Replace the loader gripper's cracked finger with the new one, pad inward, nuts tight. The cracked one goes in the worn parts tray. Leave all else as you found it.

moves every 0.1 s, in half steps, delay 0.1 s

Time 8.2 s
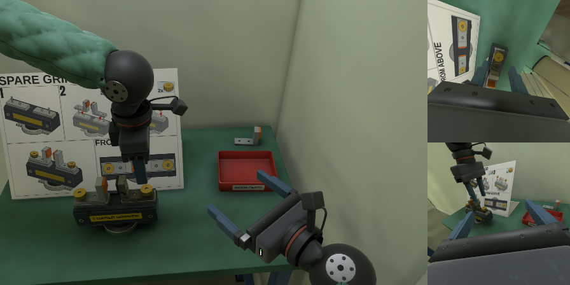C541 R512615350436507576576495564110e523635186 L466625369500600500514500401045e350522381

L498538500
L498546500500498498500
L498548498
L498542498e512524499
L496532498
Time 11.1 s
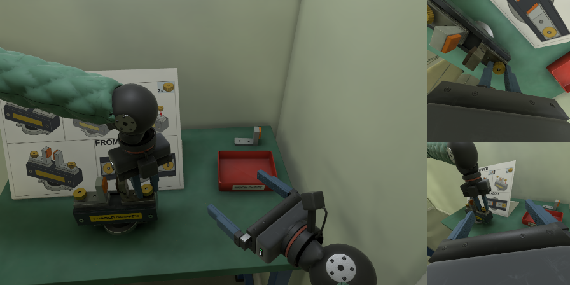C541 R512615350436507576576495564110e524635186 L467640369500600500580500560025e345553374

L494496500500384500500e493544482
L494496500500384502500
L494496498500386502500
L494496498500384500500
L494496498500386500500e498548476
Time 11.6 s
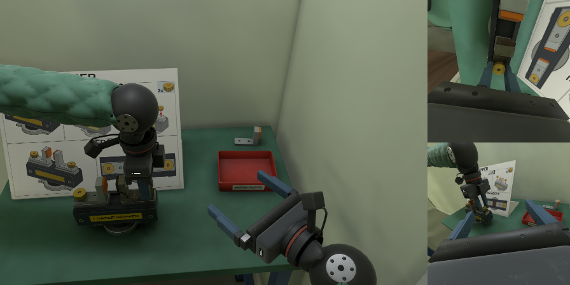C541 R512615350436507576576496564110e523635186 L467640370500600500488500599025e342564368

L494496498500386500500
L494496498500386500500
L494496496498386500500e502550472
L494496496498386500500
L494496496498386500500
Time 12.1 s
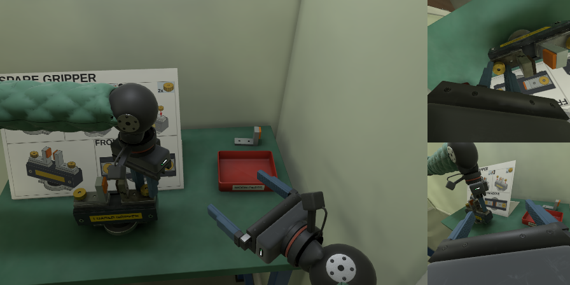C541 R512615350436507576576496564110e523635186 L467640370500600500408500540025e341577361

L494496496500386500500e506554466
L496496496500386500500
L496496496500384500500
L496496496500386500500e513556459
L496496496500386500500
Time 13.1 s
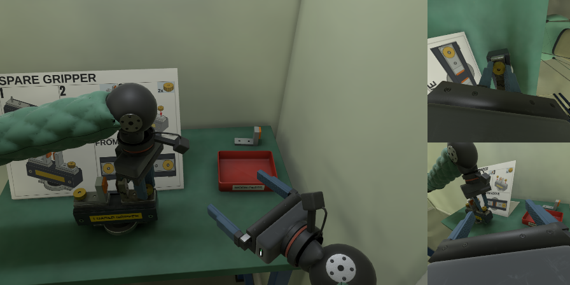C541 R512615350436507576576495564110e523635186 L466640370500600500468500405025e344602343

hold
L496496498500502500510
L496496498500502500509
hold
hold
L500498498500508500500
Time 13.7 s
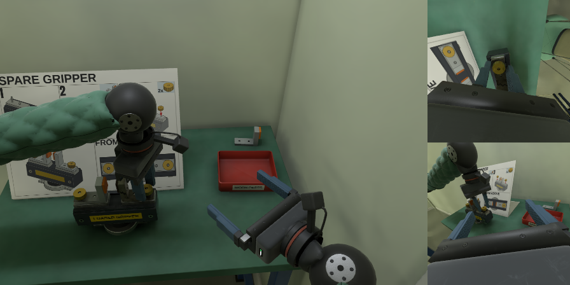C541 R512615350436507576576495564110e524635186 L466640370500600500468500405034e344602343

L500498498500546500500
L498496498500590500500
L498496498500612500500e489440549
L498496498500614500500
L496496500500616500500
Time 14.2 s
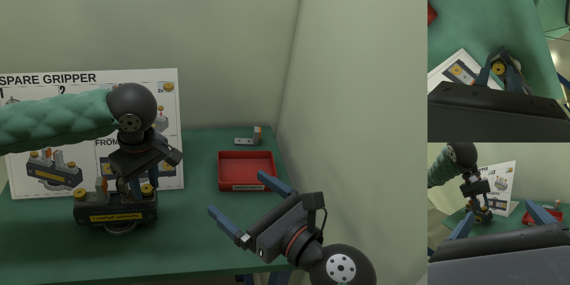C541 R512615350436507576576495564110e524635186 L466640369500600500424500435034e343595349

L496496498498618500500e495440542
L498496498498614500500
L498496498498612500500
L498498498500614500500e504446534
L498496498500614500500
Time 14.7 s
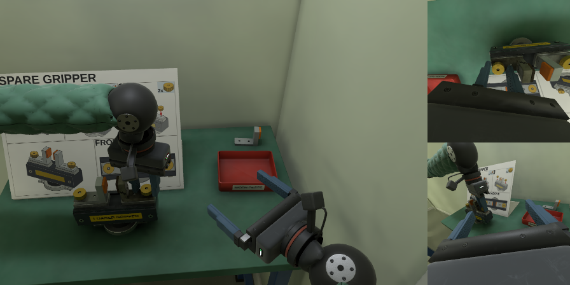C541 R512615350436507576576495564110e524635186 L466640369500600500409500542034e341577361

L498496500500614500500
L498496498498614500500e506450528
L498496498498616500500
L498496498500614500500
L498496498500614500500e511452523
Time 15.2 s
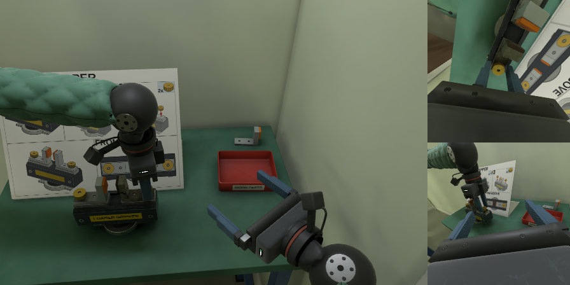C541 R512615350436507576576495564110e524636186 L466640370500600500481500598034e342566368

L498496498500616500500
L498496500500614500500
L498498498498614500500e513454521
L498496498498614500500
L498496498500616500500
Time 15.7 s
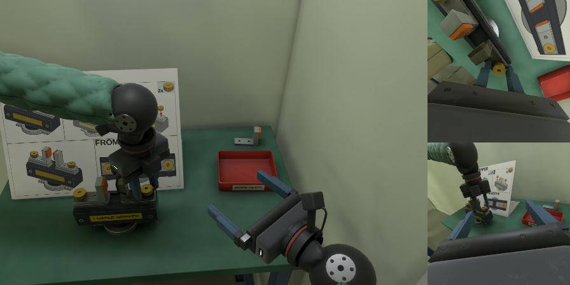C541 R512615350436507576576495564110e523635186 L466640369500600500575500566034e345554373

L496496498500614500500e515458515
L496496500500614500500
L498496498500614500500
L498498498500608498500e517460513
L498498498500568498500
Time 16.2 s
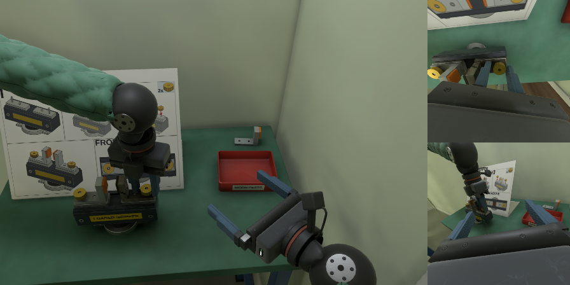C541 R512615350436507576576495564110e523635186 L466640370500600500595501467034e348542377

L498496498500526500500
hold
hold
L496498500500500500466
hold
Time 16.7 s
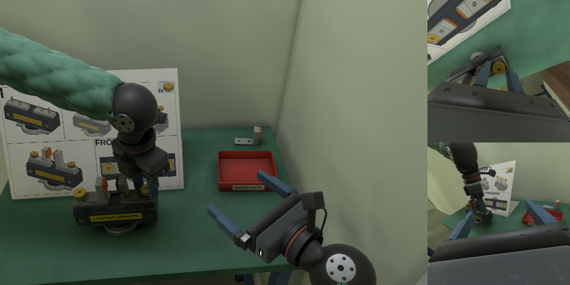C541 R512615350436507576576495564110e523635186 L466640369500600500580500441034e350538378

hold
L496496500500498500500
L496496500500490500500
L496496500500454500500
L496496500500412500500
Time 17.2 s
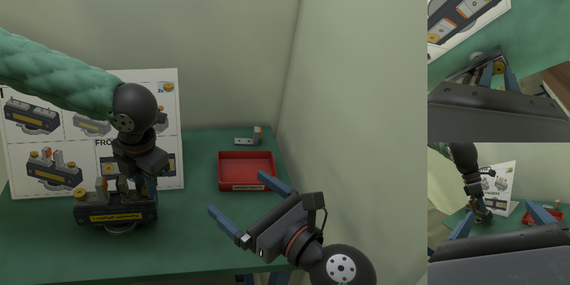C541 R512615350436507576576495564110e523635186 L467640369500600500582500442024e349539378

L496496500500388500500
L496496500500384500500
L496496500500382500500e489544485
L496496500500384500500
L496496500500382500500
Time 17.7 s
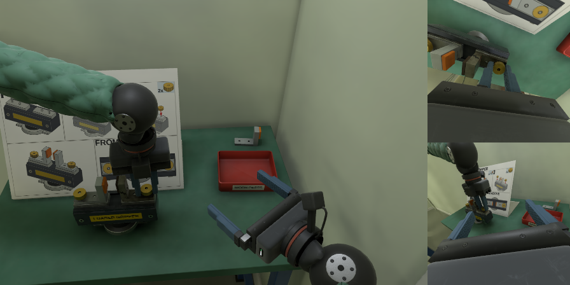C541 R512615350436507576576495564110e523635186 L467640369500600500596500529024e346549375

L494496500500380500500
L494496500500384500500e493544482
L494496500500382500500
L494496498500382500500
L494496498500380502500
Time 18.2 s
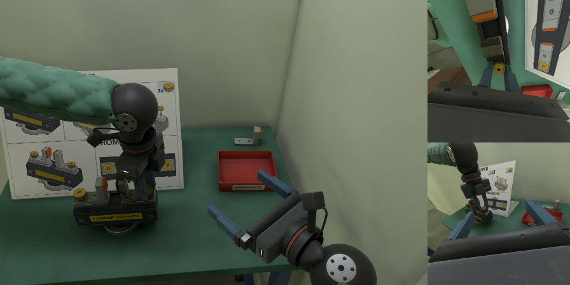C541 R512615350436507576576495564110e524635186 L467640370500600500523500597024e343561370

L494496498500382502500e497548478
L494496498500382500500
L494496498500384500500
L494496498500382500500e500552470
L494496496500382500500
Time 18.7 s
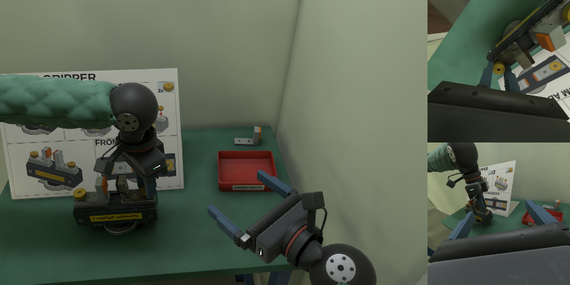C541 R512615350436507576576495564110e524636186 L467640370500600500427500568024e341574363

L494496496500384500500
L494496496500384500500e506554466
L496496496500382500500
L496496496500384500500e511554463
L496496496500382500500
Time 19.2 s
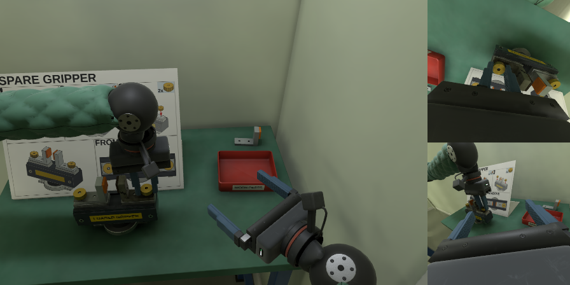C541 R512615350436507576576495564110e523635186 L467640370500600500408500461024e342591352

L496496496500382500500e515558457
L496496496500392498500
L496496496500428498500
L496496496500472500500
hold
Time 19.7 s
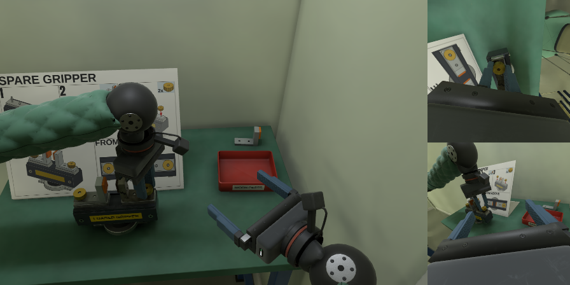C541 R512615350436507576576495564110e523635186 L466639370500600500465500406024e344601344

hold
L496496498500500500510
hold
hold
hold
L498498498500506500500
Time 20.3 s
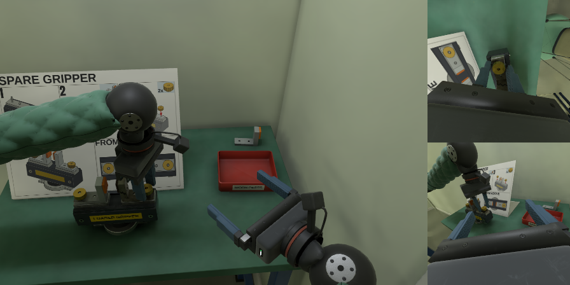C541 R512615350436507576576495564110e523635186 L466639370500600500468500405034e344602344

L500498498500546500500e496472524
L498498498500588500500
L498496500500610500500
L498496498498616500500e491440547
L498496500498618500500
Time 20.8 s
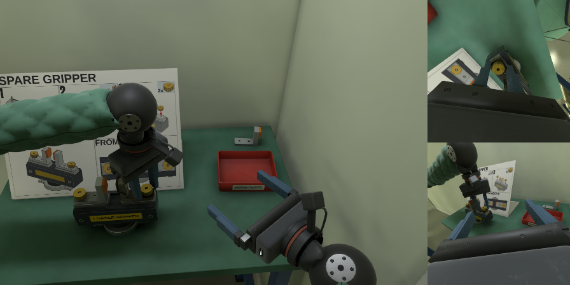C541 R512615350436507576576495564110e523635186 L466640369500600500425500434034e343594350

L496496500500618500500e495438544
L496496498500616500500
L498496498498614500500
L498496498498614500500e502446532
L498496498498616500500
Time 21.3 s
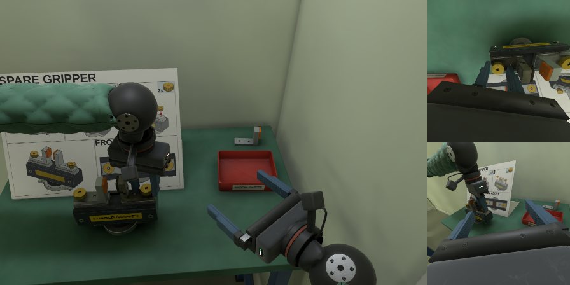C541 R512615350436507576576495564110e524635186 L466639370499600500405499532034e341579360

L496496500500616500500
L498498498500616500500e506450528
L498496500500614500500
L498496498498614500500
L496496498498614500500e509452523
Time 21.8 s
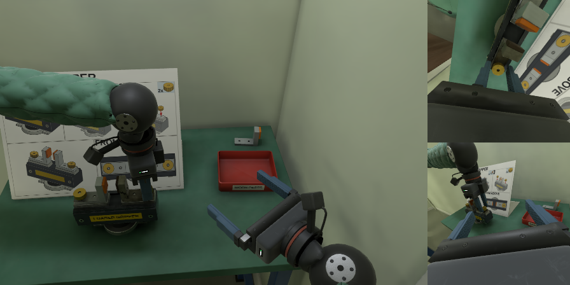C541 R512615350436507576576495564110e523635186 L466639370500600500481499598034e342565368

L498496498500614500500
L498496500500614500500
L498496498500616500500e513452521
L498496498500616500500
L498496498500614500500
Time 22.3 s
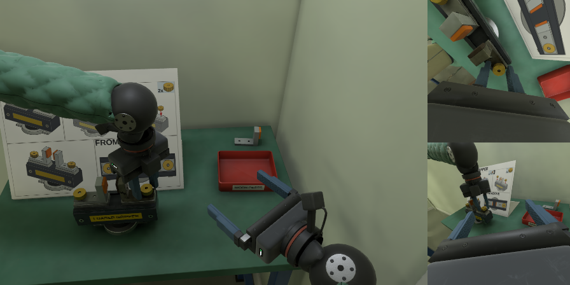C541 R512615350436507576576495564110e523635186 L466639370500600500576500565034e345553373

L496498498498616500500
L496496500498614500500e515458515
L496496500500614500500
L498496500500608498500
L498498496500568500500
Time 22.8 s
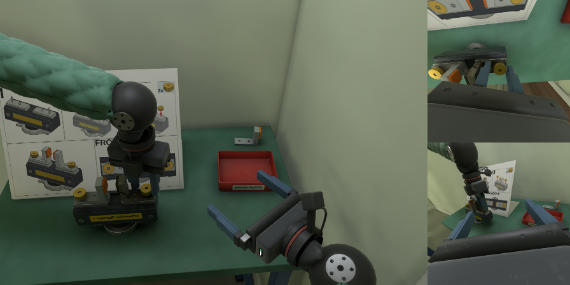C541 R512615350436507576576495564110e524636186 L466639370500600500591500458034e348540378

L498498498500524500500
L498496498500504500500
hold
L498496498500500500466
L498498498
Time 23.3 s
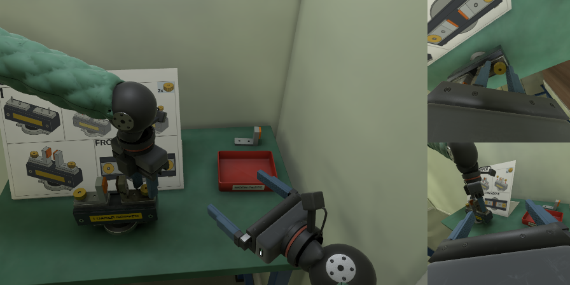C541 R512615350436507576576495564110e524636186 L466639370500600500580500441034e349539378

hold
hold
L494498502500492500500
L494498502500452500500e496514496
L494498502502410500500
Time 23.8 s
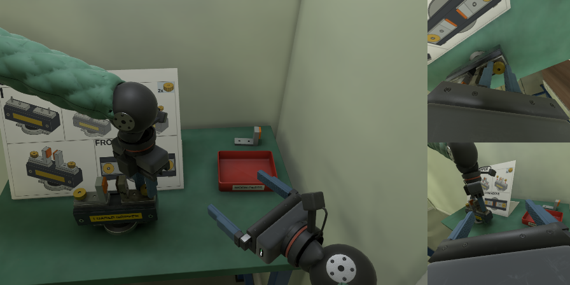C541 R512615350436507576576495564110e524636186 L467639369500600500584500445025e349540378

L494498502502390500500
L494498502502384500500
L494498502500382500500e489542485
L494498502500384500500
L494498502500382500500
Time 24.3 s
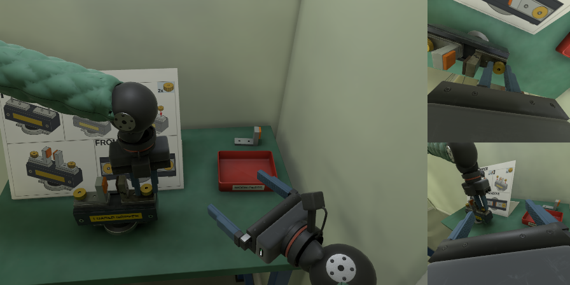C541 R512615350436507576576495564110e523635186 L467639369500600500592500540025e345550374

L494498502500382502500
L492498501500382502500e493542484
L492498501500384502500
L492498501500384502500
L492498501500382502500
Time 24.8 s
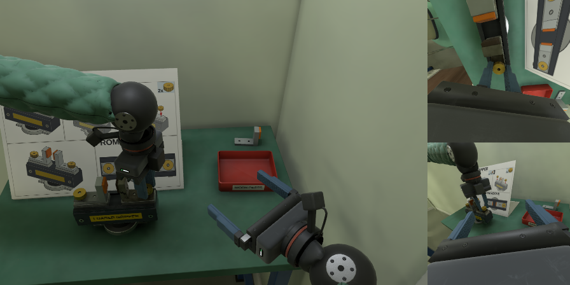C541 R512615350436507576576496564110e523635186 L467639370500600500511500599025e342562369

L492498499500384502500
L492498499500382502500e498548476
L492498499500382500500e500546476
L492498499500384500500
L492498499500382502500
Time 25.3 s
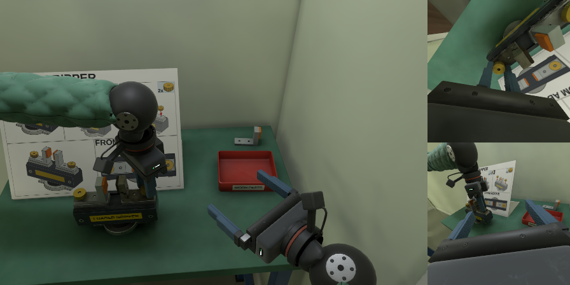C541 R512615350436507576576495564110e523635186 L467639370500600500427500568025e341572364

L492498499500382502500
L494498500500382500500e504554466
L494498500500384500500
L494498500500382500500e509554462
L494498500500382500500
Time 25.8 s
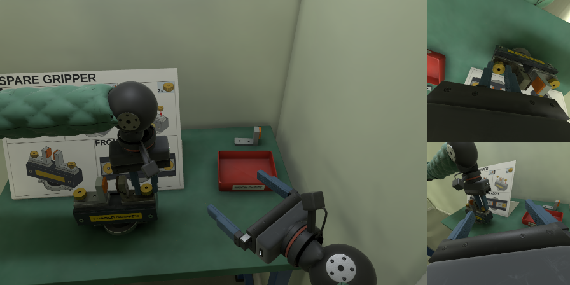C541 R512615350436507576576495564110e523635186 L467639370500600500404500471025e341587355

L494498500500382500500e513558457
L494498500500390500500
L494498500500430500500
L494498500500470500500
hold
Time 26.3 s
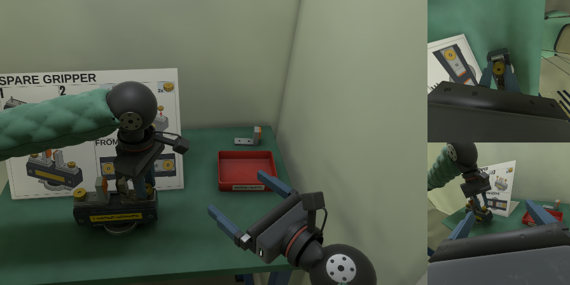C541 R512615350436507576576495564110e524635186 L466639370500600500467500406025e344601344

hold
L494498500500500500510
L494498500500500500509
hold
hold
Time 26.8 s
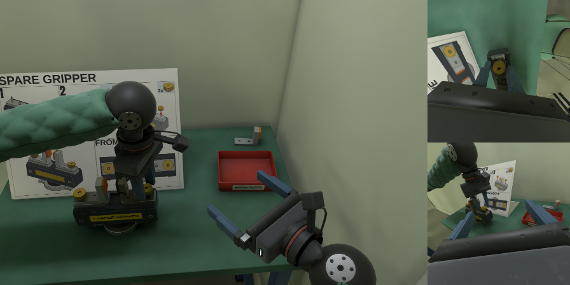C541 R512615350436507576576495564110e523635186 L466639370500600500468500405034e344601344

L500496498500508500500
L500496498500546500500e496470526
L498496498500588500500
L496496500500610500500
L496498498500616500500e493440546
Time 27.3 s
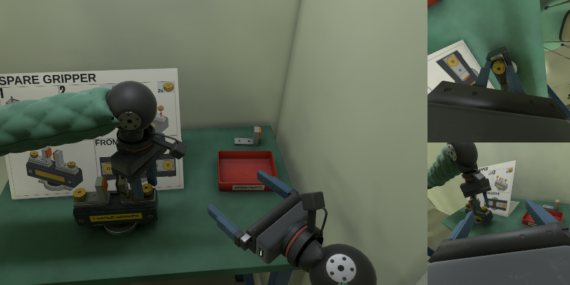C541 R512615350436507576576495564110e524635186 L466639370500600500440500420034e343596348

L498498498500616500500
L498496498500616500500
L498496498498614500500e499444538
L498496498498614500500
L498496498498616500500
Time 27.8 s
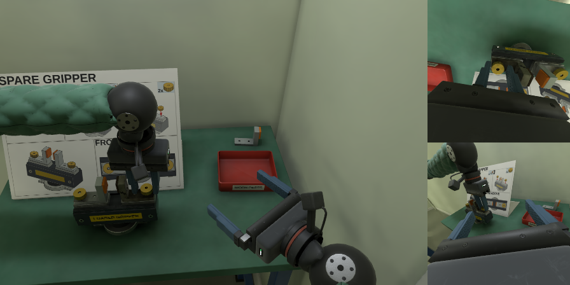C541 R512615350436507576576495564110e524636186 L466639370500600500403500523034e341578361

L498496498500614500500e504448530
L496496498500616500500
L498496498500614500500
L498498498498614500500e508452525
L498496498498614500500
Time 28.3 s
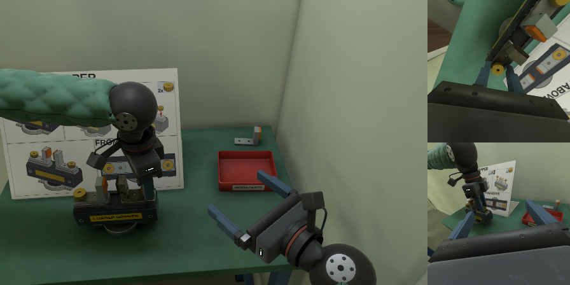C541 R512615350436507576576495564110e524635186 L466639370500600500470500595034e342565368

L498496498500618500500
L498498498500616500500e513452523
L498496498500614500500
L498496498500614500500
L498496498500616500500e515456517
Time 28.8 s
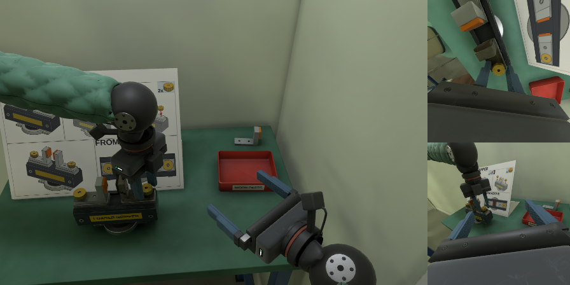C541 R512615350436507576576495564110e524636186 L466639370499600500560500580034e344555373

L498496498498616500500
L498496498498614500500
L496498498500614500500e515460515
L496496498500614500500
L498496498500608500500
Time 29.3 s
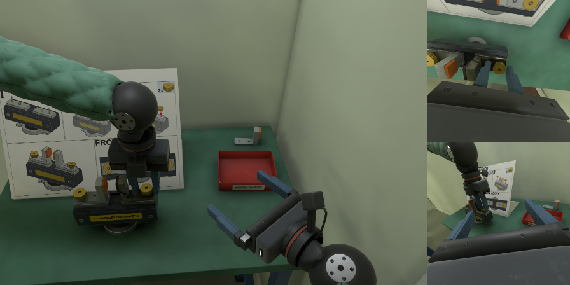C541 R512615350436507576576495564110e524636186 L466639370500600500598500478034e348541378

L500496498500570498500
L498498498
L496498500500504500500
hold
L498496498500500500466
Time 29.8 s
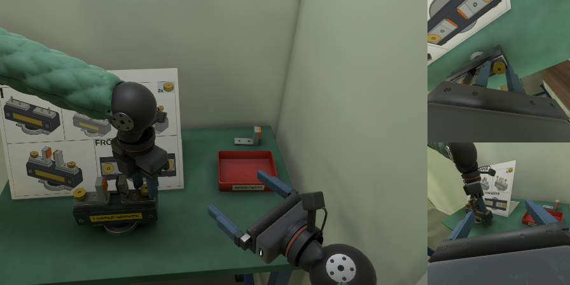C541 R512615350436507576576495564110e524636186 L466639370500600500580500441034e349538378

hold
hold
hold
L496498500500492500500
L496498500500452500500e498514496
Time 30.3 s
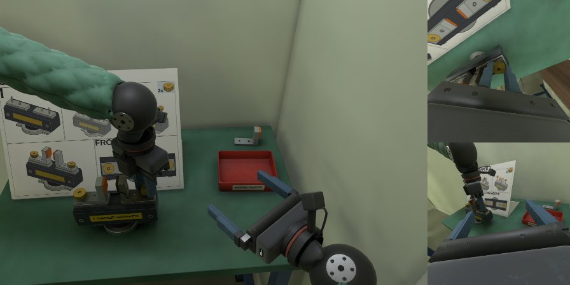C541 R512615350436507576576495564110e524636186 L466639369500600500580500440024e349538378

L496496500500410500500
L496496500500388500500
L496496500500382500500
L496496500500384500500e491540487
L496496500500382500500
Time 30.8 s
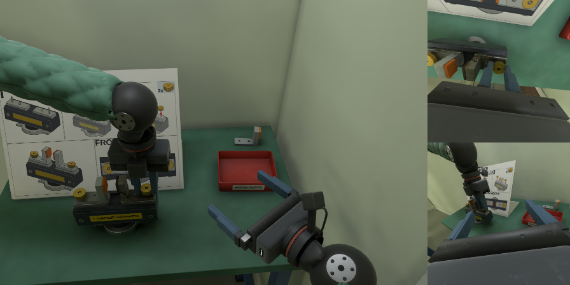C541 R512615350436507576576495564110e523635186 L467639369500600500598500520024e346548375

L496496500500384500500
L494496500500384500500
L494496500500382500500e493546482
L494496500500382502500
L494496500500382502500
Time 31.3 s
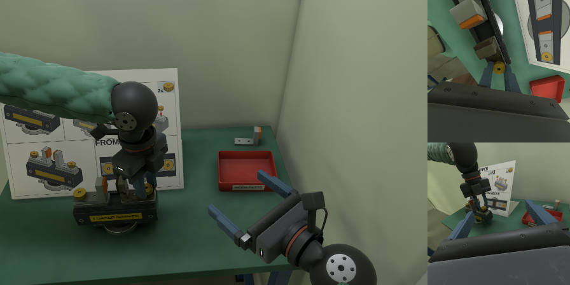C541 R512615350436507576576495564110e524636186 L467639369500600500532500595024e343559371

L494496498500382500500
L492496497500382500500e496548476
L492496497500384502500e499544478
L494496498500382502500e500548476
L494496496498384500500
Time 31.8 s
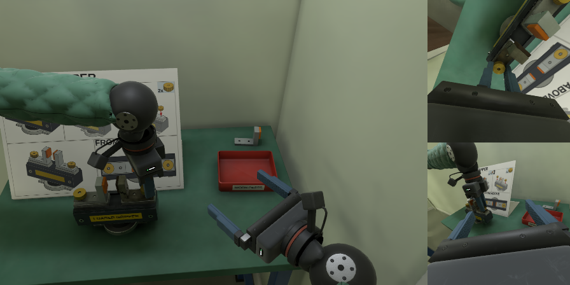C541 R512615350436507576576495564110e523635186 L467639370500600500442500581024e341569366

L494496496498384500500
L494496496500384500500e504552468
L494496496500384500500
L496496496498382500500e508556464
L496496496498384500500
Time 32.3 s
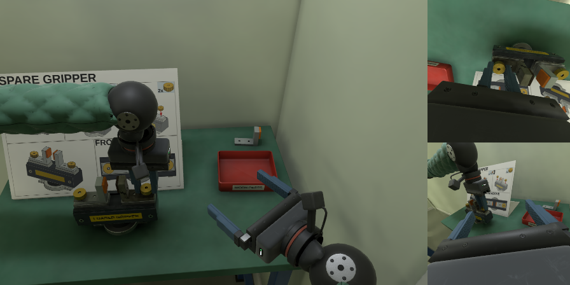C541 R512615350436507576576495564110e523635186 L467639370500600500400500491024e341583357

L496496496500382500500e511558461
L496496496500380500500
L496496496500390500500e515554459
L496496496500432500500
L498496496500474500500
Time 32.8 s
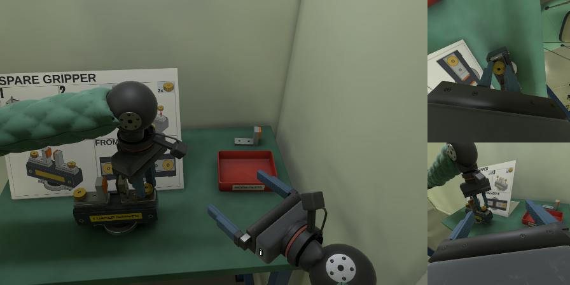C541 R512615350436507576576495564110e523635186 L466639370500600500457500410024e343598347

hold
hold
L498496498500500500510
hold
hold
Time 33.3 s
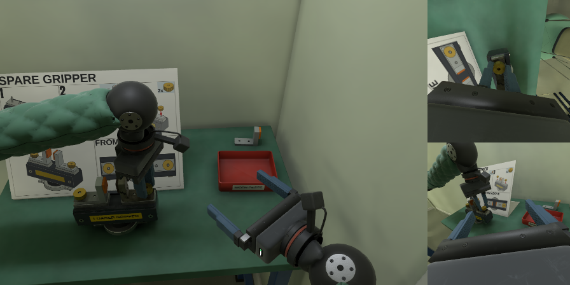C541 R512615350436507576576495564110e523635186 L466639370500600500467500405034e344600345

hold
L498498498500506498500
L498498498500546498500
L496498498500588500500e491452538
L496496500500608500500
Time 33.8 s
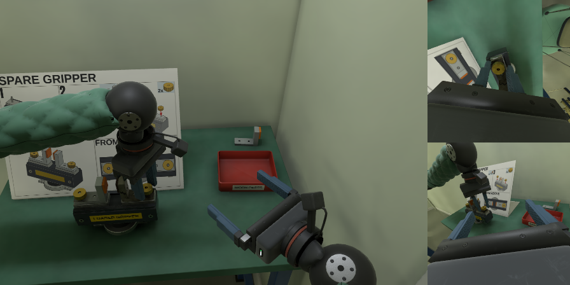C541 R512615350436507576576495564110e524635186 L466639370500600500447500415034e343598347

L498496500498614500500
L498498498498614500500e495442544
L498496498500612500500
L496496498500614500500
L498496498500618500500e502444534
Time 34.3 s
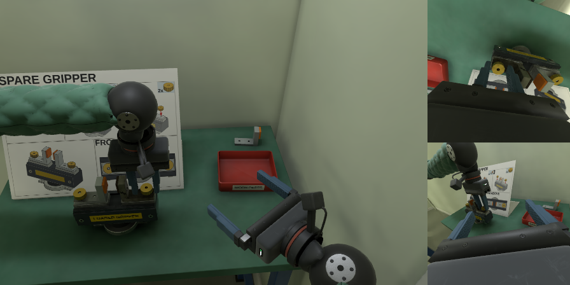C541 R512615350436507576576495564110e524636186 L466639370500600500401500512034e341580359

L498498498498616500500
L498496498498614500500
L496496498500612500500e506450528
L496496498500616500500
L498496498500616500500
